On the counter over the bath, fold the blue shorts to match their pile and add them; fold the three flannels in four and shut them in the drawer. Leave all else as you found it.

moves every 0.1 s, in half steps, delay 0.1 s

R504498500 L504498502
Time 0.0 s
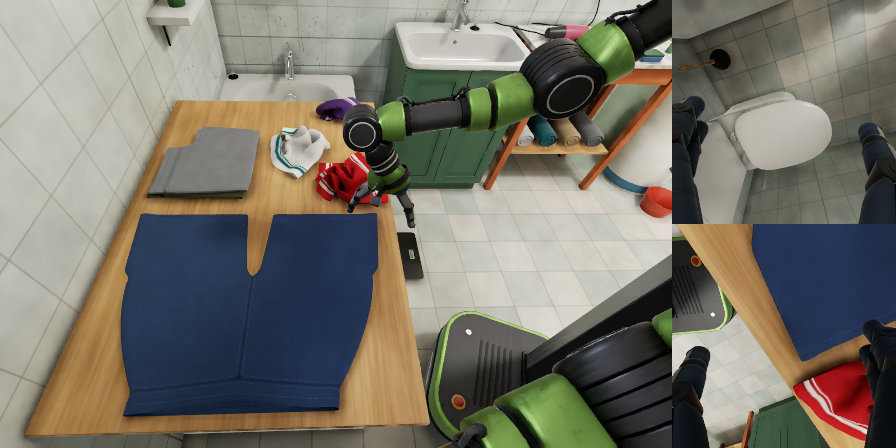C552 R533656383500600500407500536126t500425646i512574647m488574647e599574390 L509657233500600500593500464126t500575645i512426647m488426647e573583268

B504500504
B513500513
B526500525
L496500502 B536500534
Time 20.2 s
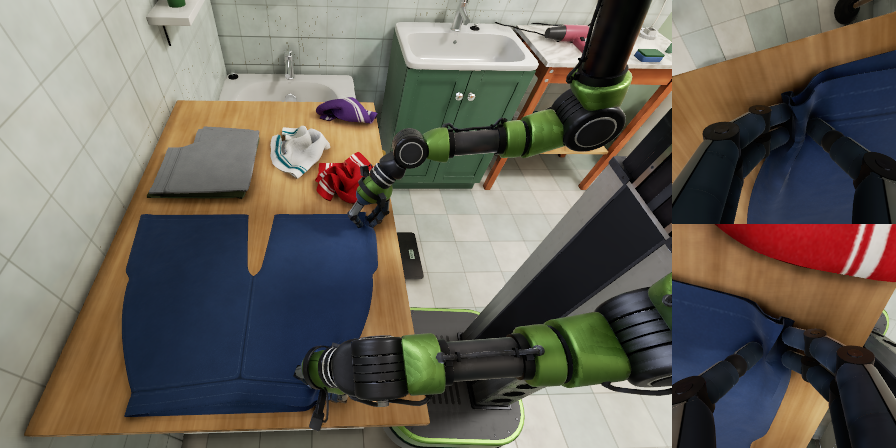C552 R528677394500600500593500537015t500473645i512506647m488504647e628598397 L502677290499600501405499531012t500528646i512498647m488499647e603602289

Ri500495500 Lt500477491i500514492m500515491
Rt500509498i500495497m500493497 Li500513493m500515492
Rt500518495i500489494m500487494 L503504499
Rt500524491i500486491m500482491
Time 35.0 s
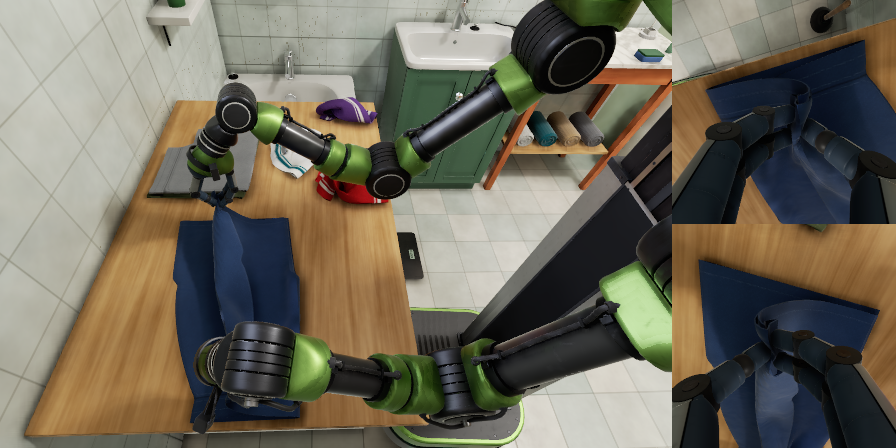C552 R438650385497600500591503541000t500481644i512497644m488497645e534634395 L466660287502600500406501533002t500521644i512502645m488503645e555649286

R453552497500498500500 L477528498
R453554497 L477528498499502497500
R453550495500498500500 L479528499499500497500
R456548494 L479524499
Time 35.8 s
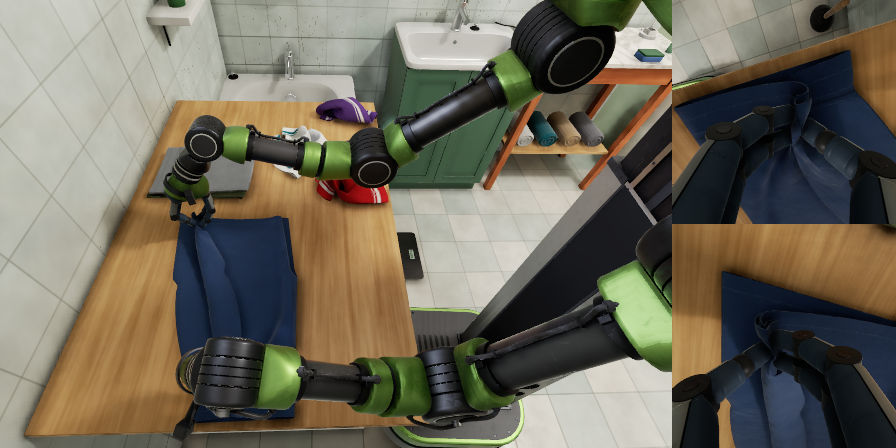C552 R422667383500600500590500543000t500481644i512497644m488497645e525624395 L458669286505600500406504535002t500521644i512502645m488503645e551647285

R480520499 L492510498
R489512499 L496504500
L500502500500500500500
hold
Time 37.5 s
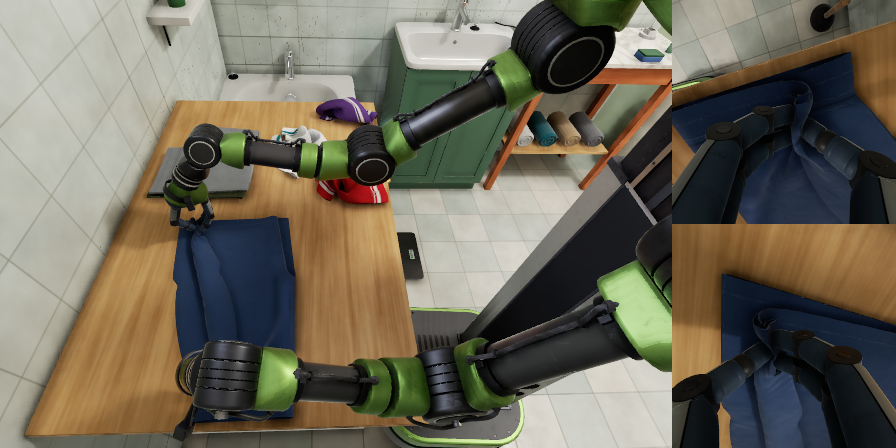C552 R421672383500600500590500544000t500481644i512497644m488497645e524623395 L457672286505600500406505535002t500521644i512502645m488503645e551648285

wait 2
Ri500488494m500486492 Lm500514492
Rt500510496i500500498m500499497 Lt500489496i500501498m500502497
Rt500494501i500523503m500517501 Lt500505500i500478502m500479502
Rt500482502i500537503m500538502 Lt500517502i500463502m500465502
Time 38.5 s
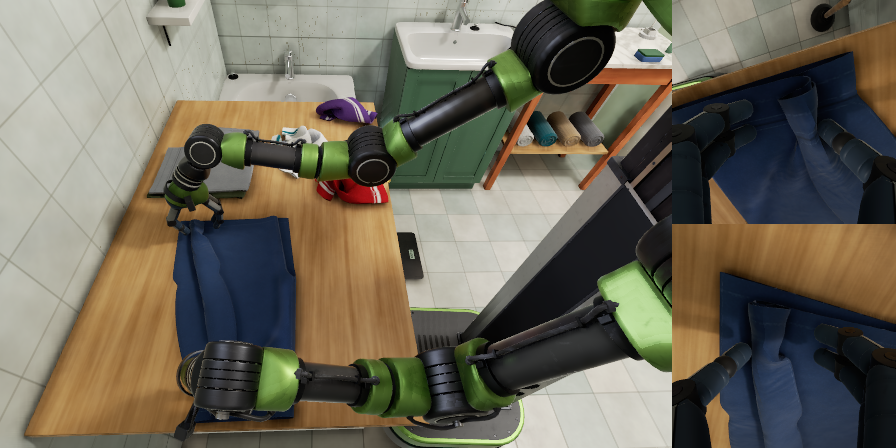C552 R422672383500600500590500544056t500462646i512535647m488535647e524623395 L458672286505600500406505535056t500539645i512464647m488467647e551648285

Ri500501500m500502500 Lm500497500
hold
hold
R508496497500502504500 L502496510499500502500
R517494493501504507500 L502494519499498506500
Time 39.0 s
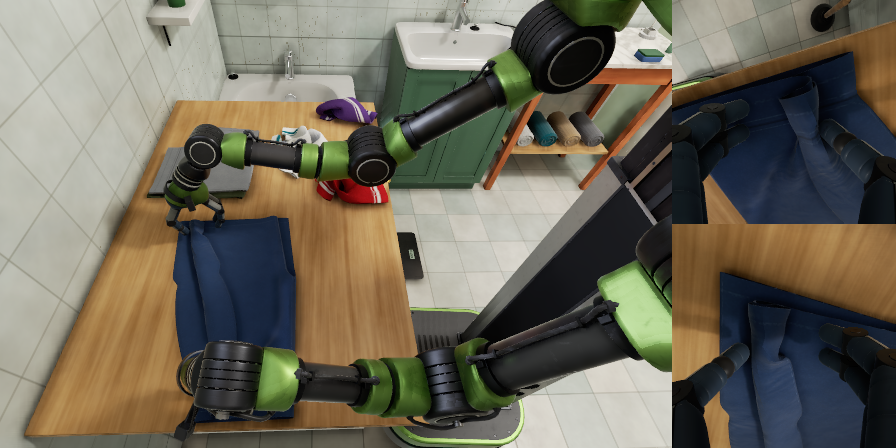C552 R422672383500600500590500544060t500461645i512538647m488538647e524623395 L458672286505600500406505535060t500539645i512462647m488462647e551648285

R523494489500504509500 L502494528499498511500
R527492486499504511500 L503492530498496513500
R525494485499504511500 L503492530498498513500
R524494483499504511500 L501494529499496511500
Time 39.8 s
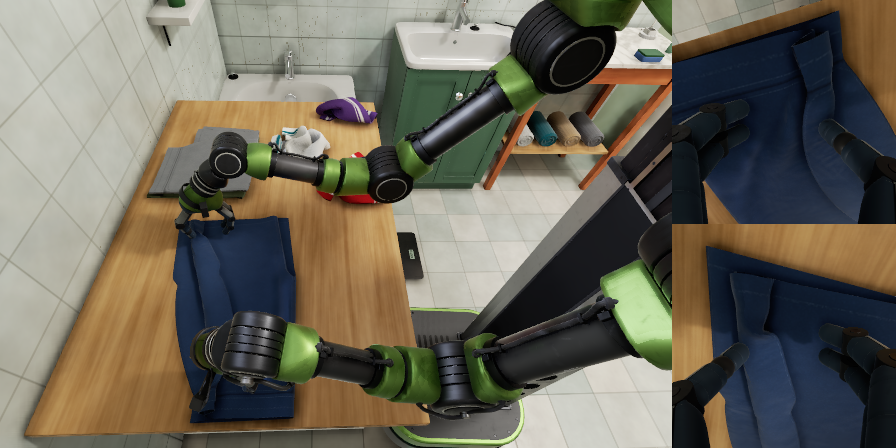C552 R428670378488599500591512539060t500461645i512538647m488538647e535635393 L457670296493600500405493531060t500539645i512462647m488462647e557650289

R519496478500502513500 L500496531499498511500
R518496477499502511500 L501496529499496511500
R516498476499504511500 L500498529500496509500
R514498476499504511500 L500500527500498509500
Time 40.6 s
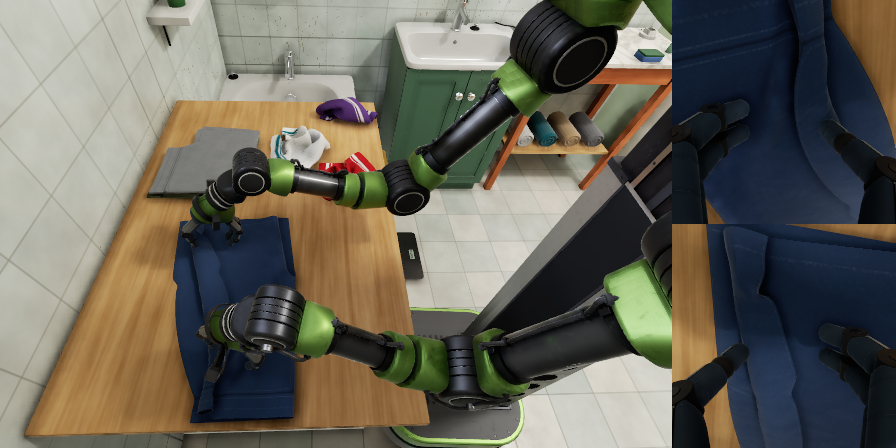C552 R432670370475597500590524536060t500461645i512538647m488538647e545642390 L457670305483598499406484528060t500539645i512462647m488462647e562652292

R505508467498502508500 L493510523500498504500
R503508470500502509500 L492510521500498504500
R503506475 L490508515
R502502481500500504500 L489506508
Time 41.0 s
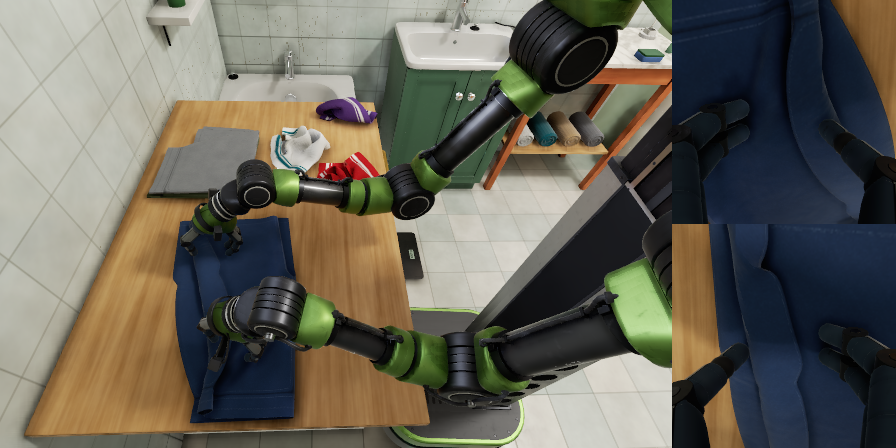C552 R433671364470595500589528535060t500461645i512538647m488538647e547643388 L455672310480598499406481527060t500539645i512462647m488462647e562652293

R500500487498500504500 L488502503
R494500488 L487498500
R491500491500500504500 L483498498
R486498491 L481498498
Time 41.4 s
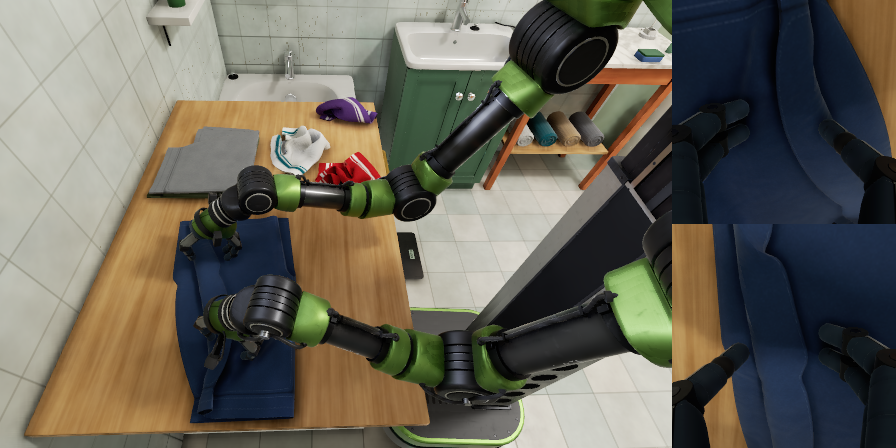C552 R432672362468595499589530534060t500461645i512538647m488538647e548643387 L453673310480598499406481527060t500539645i512462647m488462647e561652294

R483498494 L479498497
R478496494 L479500497
R476496495499500502500 L478498496
R474498494 L478498496
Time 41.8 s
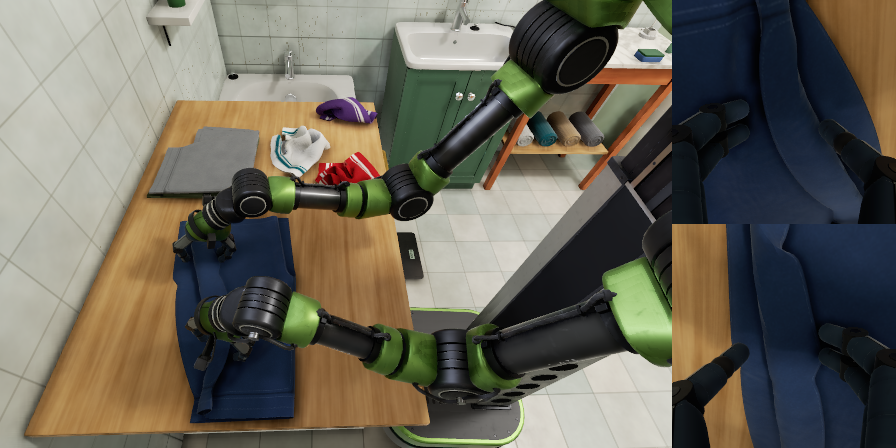C552 R428672361467594499589531535060t500461645i512538647m488538647e546642386 L449673310480598499406481527060t500539645i512462647m488462647e558651294

R471498495 L476498495
R470496497501500503500 L477498493
R472498498 L475498492
R470498499 L476500491
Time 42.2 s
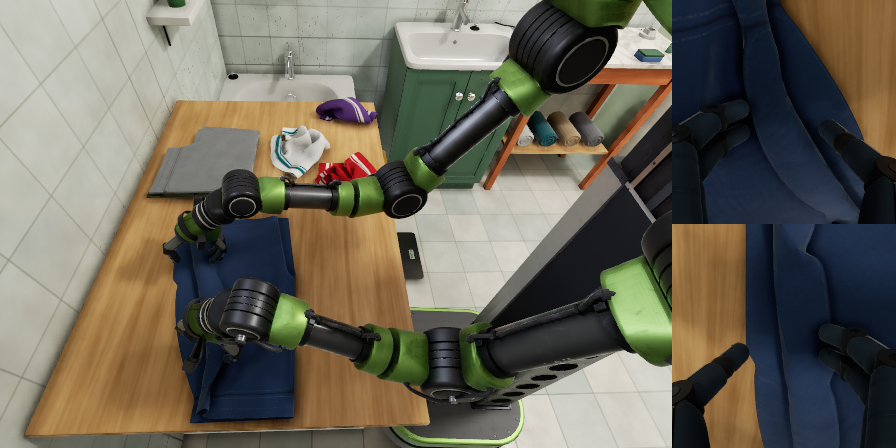C552 R423672360467594500588532535060t500461645i512538647m488538647e542639386 L444673309480598499406481527060t500539645i512462647m488462647e554649294

R471498500 L476498491
R472496498 L478498490
R483496498 L486498493
hold
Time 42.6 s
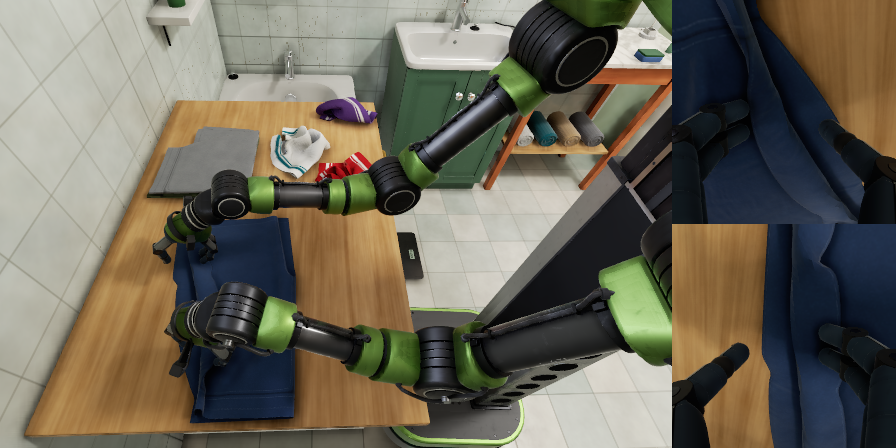C552 R418672360466594500588532535060t500461645i512538647m488538647e537635385 L440673307480598499406481527060t500539645i512462647m488462647e551647293

hold
R502498501
hold
hold
R500500500499498502500 L496498500
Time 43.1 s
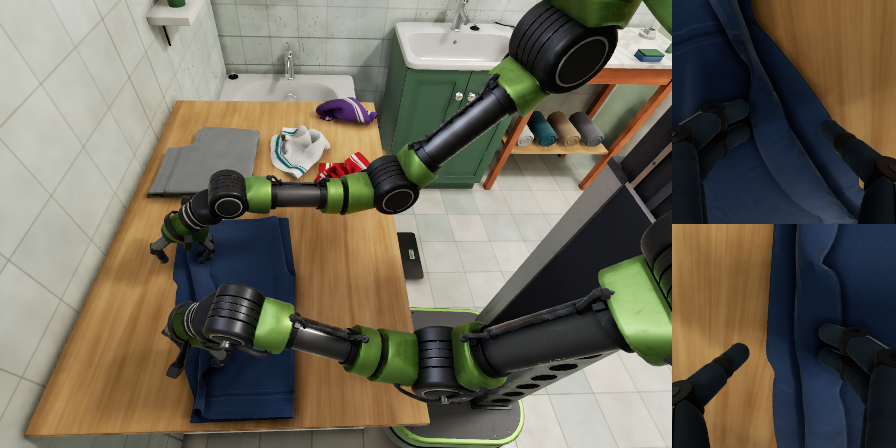C552 R417672359466594500588532535060t500461645i512538647m488538647e536634385 L440673307480598499406481527060t500539645i512462647m488462647e550647293

R498502499499496502500 L489498499500502500500
R496504498500496500500 L485498499502504501500
R495504497500496500500 L484500501
R493502497502496501500 L482500500499504502500
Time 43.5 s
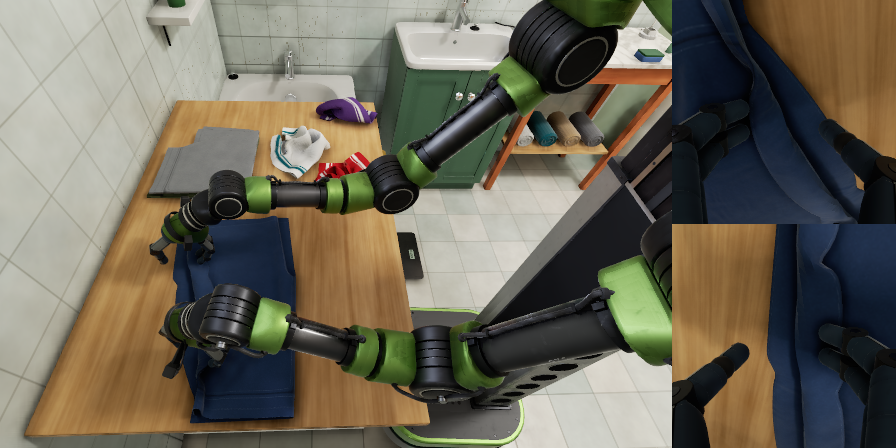C552 R417672359466594499587532536060t500461645i512538647m488538647e536634385 L438673307480598499406481528060t500539645i512462647m488462647e549646293

R493500497 L480498499
R491498496 L479498499
R489498495499498502500 L479498499500502500500
R487498496 L479498499
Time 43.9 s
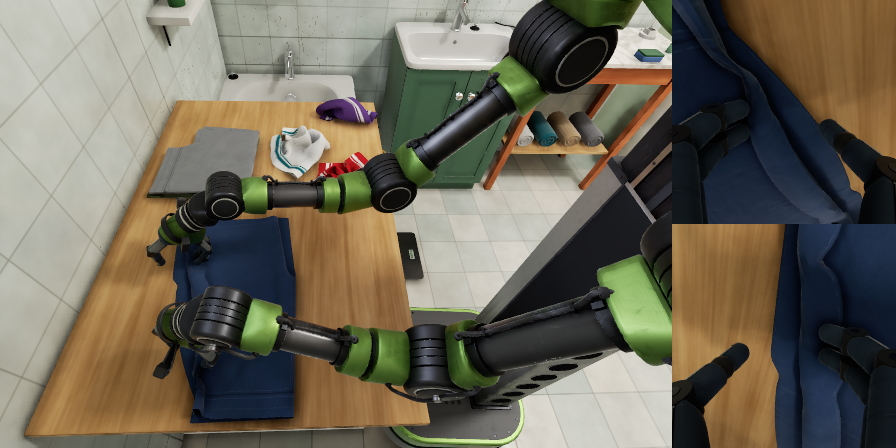C552 R415672359465594499587532538060t500461645i512538647m488538647e534633384 L434673307479598499407480530060t500539645i512462647m488462647e546644293

R484498497501498503500 L479498499
R484498497 L479500499
R482498496501498503500 L479498499
R480500495 L477498498
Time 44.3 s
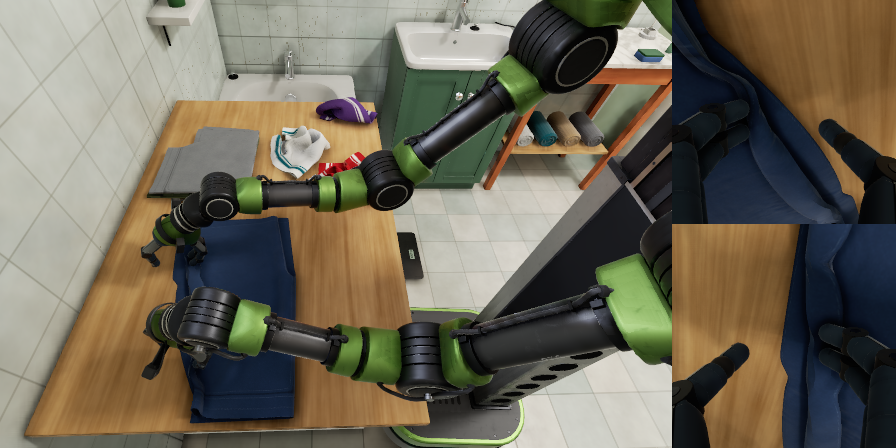C552 R412672358465594499586533539060t500461645i512538647m488538647e532630384 L430673306479598500407480531060t500539645i512462647m488462647e542642293

R478500496500500504500 L479500499
R478500496 L479498499500502500500
R478500496500500504500 L479498499
R478496496 L479498499
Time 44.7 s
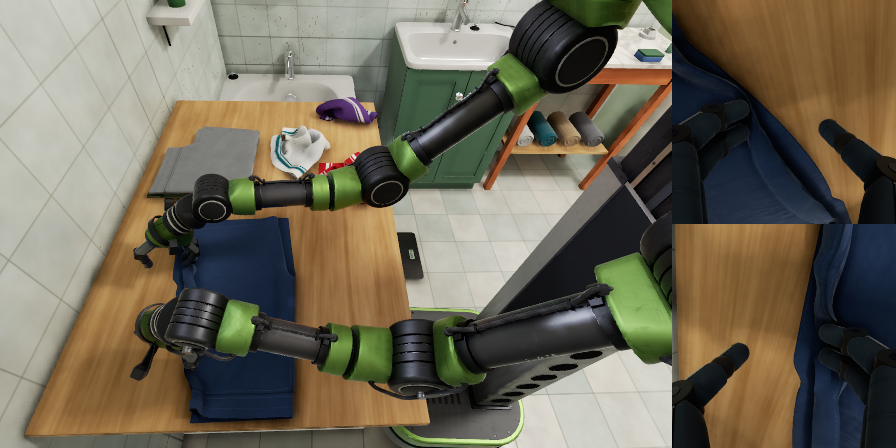C552 R408673357463593499586534539060t500461645i512538647m488538647e529627383 L426673306480598500407481531060t500539645i512462647m488462647e539640293

R478498496498498504500 L479498499
R476496495 L483500498
R479498497500500504500 L483498498
R486496498
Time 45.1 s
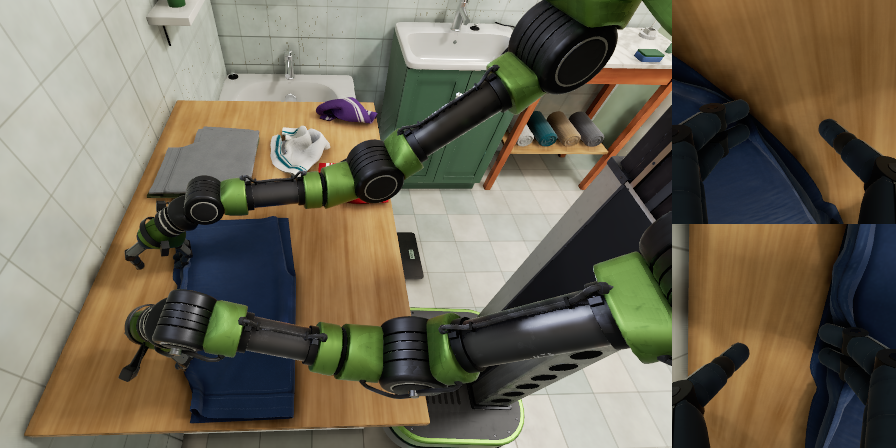C552 R404673356462592498585536540060t500461645i512538647m488538647e525622383 L422673306480598500407481531060t500539645i512462647m488462647e535637293

hold
hold
hold
hold
hold
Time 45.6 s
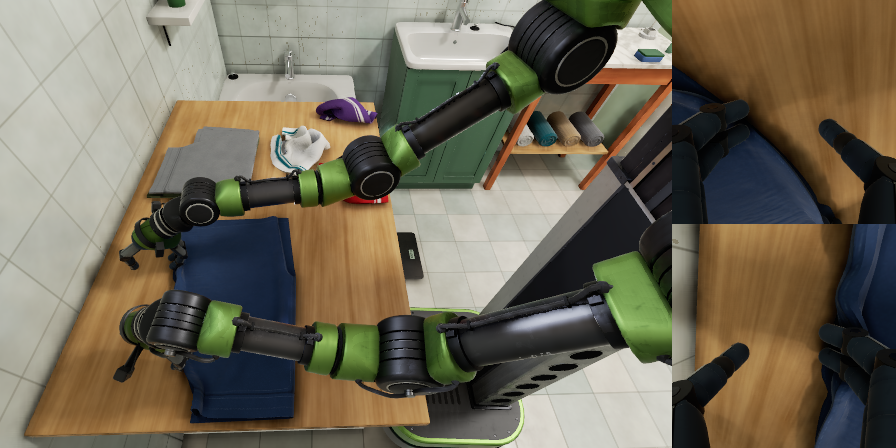C552 R402672356460592499584537539060t500461645i512538647m488538647e523620382 L421673306479598500407480531060t500539645i512462647m488462647e534636293

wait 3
R500496500 L496500500
R494496499499500502500 L490500497
R487498498499498502500 L484500497499500502500
R483500498501498503500 L482498496
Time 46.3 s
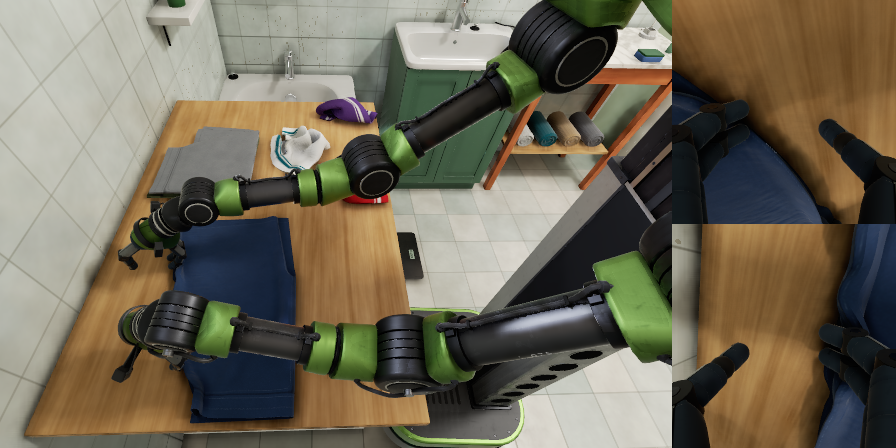C552 R401672356460592499584537539060t500461645i512538647m488538647e523619382 L419673305479598500407481531060t500539645i512462647m488462647e533635293

R483498498501498503500 L482500496497502501500
R486496498501498503500 L482498496
R488496497501496503500 L483498498498504499500
R490496497501494503500 L485498499500504500500
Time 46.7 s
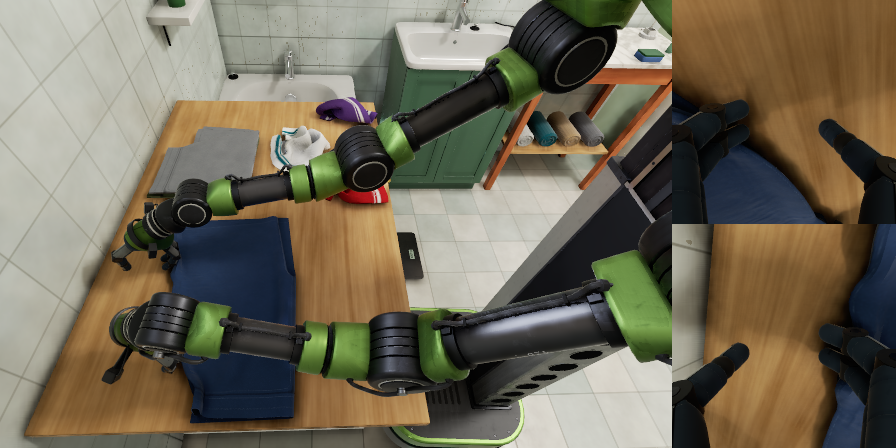C552 R397673355459591499583538541060t500461645i512538647m488538647e519613381 L416674305479598499407481532060t500539645i512462647m488462647e531633293

R494496499503494504500 L488498501500504500500
R498496499 L491498500499504502500
R504494497504494502500 L496494500497506501500
R504488495503492499500 L497492501498508499500
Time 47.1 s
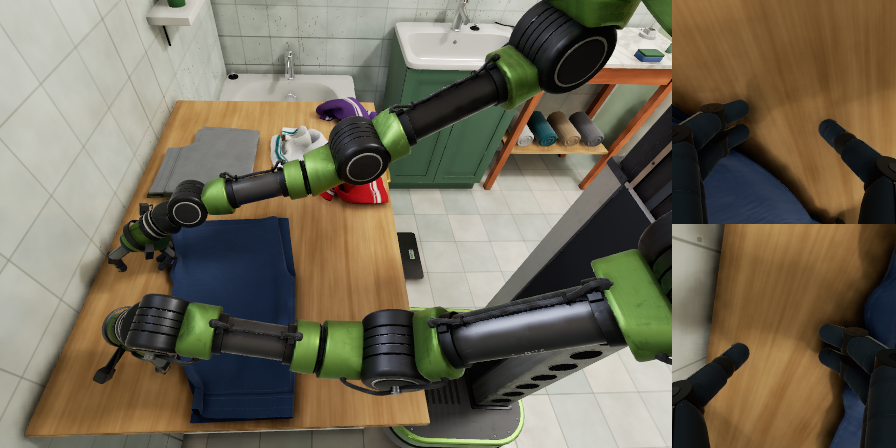C552 R395673355458591499581538544060t500461645i512538647m488538647e516608381 L413674305479598499408481535060t500539645i512462647m488462647e528630293

R506482496504490500500 L498484504498510499500
R507476499504490500500 L497480505498512499500
R509474500504490500500 L498474508496516498500
R507468499504490500500 L500470509496518498500
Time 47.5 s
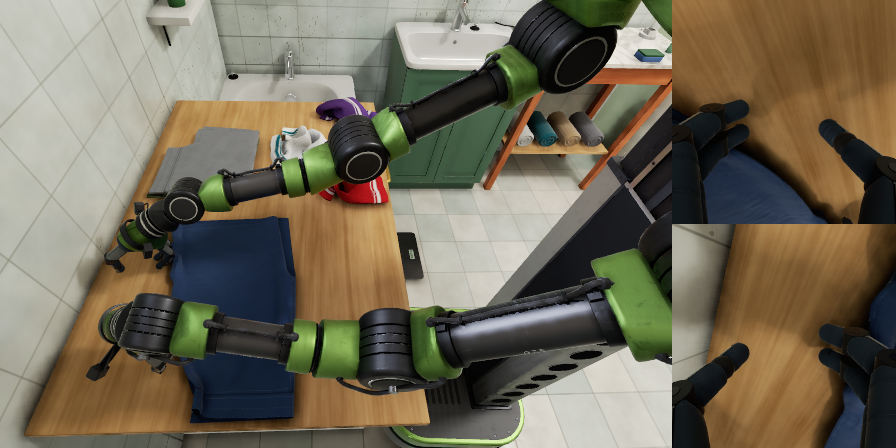C552 R395670354458591499579537549060t500461645i512538647m488538647e516607381 L413672305480598499411482541060t500539645i512462647m488462647e527629293

R505466498505488498500 L502470510497518496500
R505466498505488498500 L502470510497516496500
R505466498505488498500 L500468509497516496500
R507468499504490500500 L502470510497516496500
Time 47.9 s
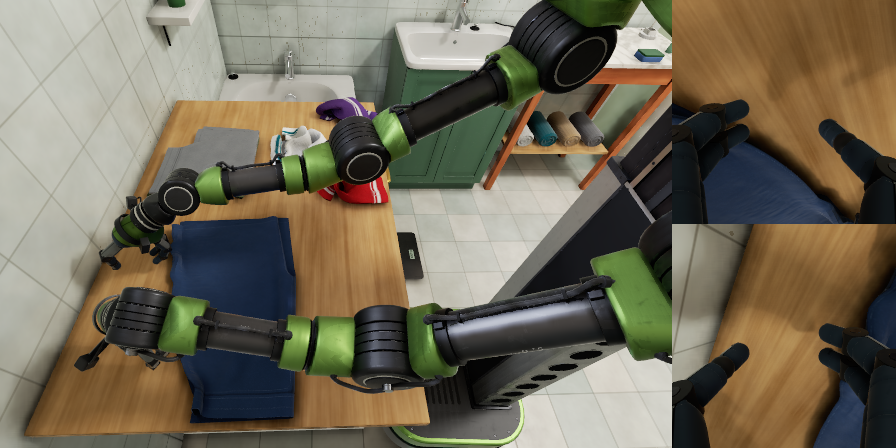C552 R395665353459591499576535556060t500461645i512538647m488538647e516608381 L412667307481598499415484550060t500539645i512462647m488462647e524626293

R507476499503492499500
L503488504
L502494501500502500500
L502496501
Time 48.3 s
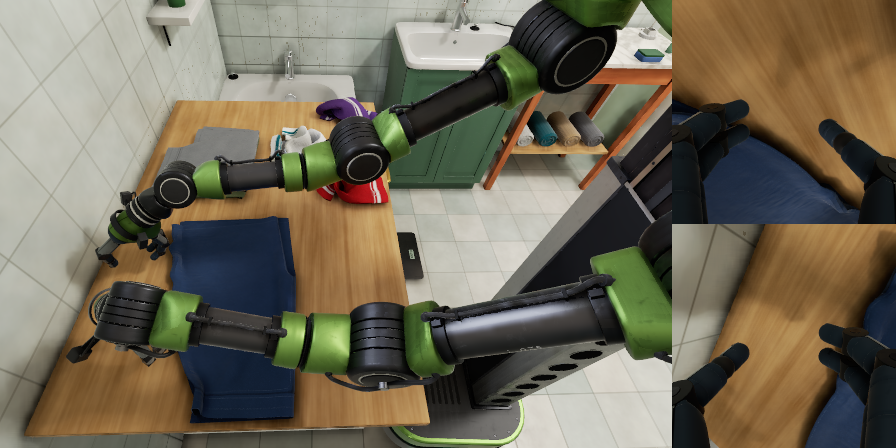C552 R395662353459591498573534559060t500461645i512538647m488538647e516609382 L412664308483598499418486555060t500539645i512462647m488462647e523624293

L502498501
hold
Rt500492500i500509500m500509500 L508498497
Rt500490500i500510500m500510500 L516498490500498500500
Rt500492500 L524498483501496498500
R506498501502498501500 L528498478501496498500
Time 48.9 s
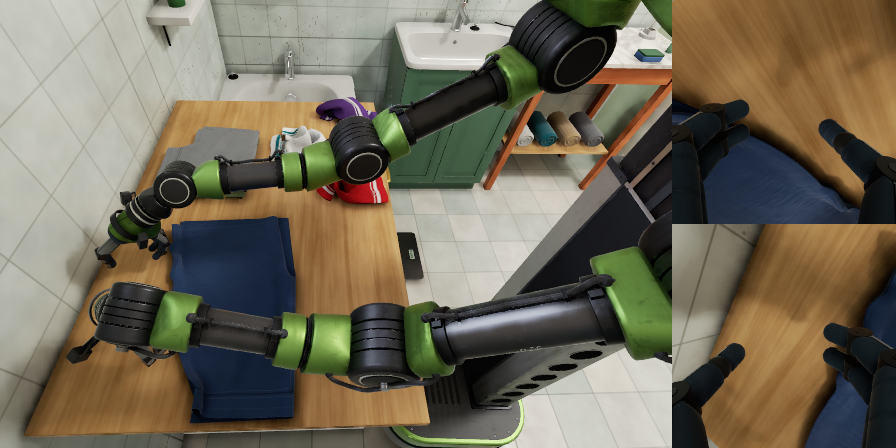C552 R395662353460591498573533559072t500455645i512544647m488544647e516608382 L413664307483598499418486555060t500539645i512462647m488462647e523625293

R507498499 L531500477501496498500
R509498500503496499500 L531500477501496498500
L533498478501496498500
R509498500501496498500 L533498478501494498500
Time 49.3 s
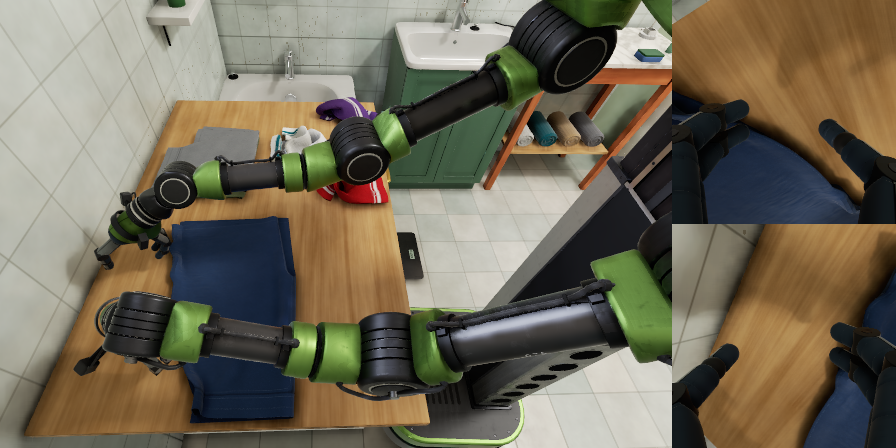C552 R396662353459591499573533560079t500452645i512547647m488547647e516609382 L418664303483599500416486553060t500539645i512462647m488462647e527629291

R509496500 L533498478501494498500
R509496500501496498500 L533500478501494498500
R511498501503496499500 L533498478501496498500
R511498501503494499500 L535500479501496498500
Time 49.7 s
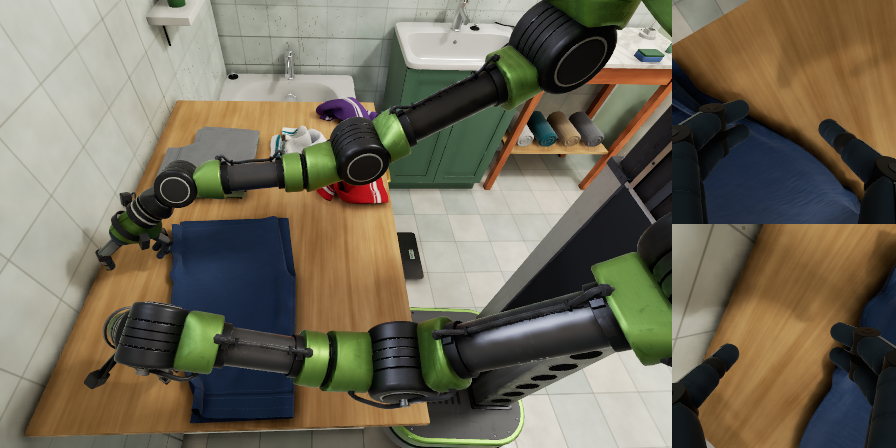C552 R397662353460592499572532562079t500452645i512547647m488547647e516609382 L423664299484599500415487550060t500539645i512462647m488462647e531633289

R512498499503494499500 L535500479501494498500
R512498499503492499500 L535500479501494498500
R513498500504492497500 L535500479501494498500
R513498500504492497500 L536500480501494498500
